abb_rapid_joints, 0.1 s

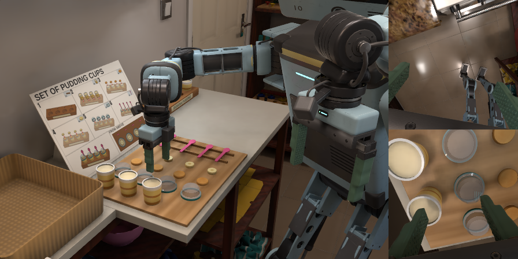R joints 102 36 -82 92 84 -94 114, 525 -192 972, -1 -1 -100, -86 -51 2, 70. L joints -15 140 40 80 129 -92 22, 507 362 1225, 0 0 -100, 0 -100 0, 110. Torso joints 461. Base. Camera 970 736 1560, -47 -77 -43, -86 51 2
T_ROB_R: MoveAbsJ [101.7,36.3,-81.9,92.0,84.2,-94.4,114.4], vmax, fine, tool0;
T_ROB_R: g_MoveTo 69.6;
T_ROB_L: MoveAbsJ [-14.8,139.6,40.2,79.7,129.1,-91.7,21.7], vmax, fine, tool0;
T_ROB_L: g_MoveTo 110.0;
Set_torso [461.1];
Set_base [0.0,0.0,0.0];

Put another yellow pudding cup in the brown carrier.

T_ROB_R: MoveAbsJ [102.0,29.5,-81.7,84.4,83.2,-94.3,113.6], vmax, fine, tool0;
T_ROB_L: MoveAbsJ [-14.8,139.6,40.3,79.8,129.2,-91.7,21.8], vmax, fine, tool0;
Set_base [-0.1,0.0,0.0];
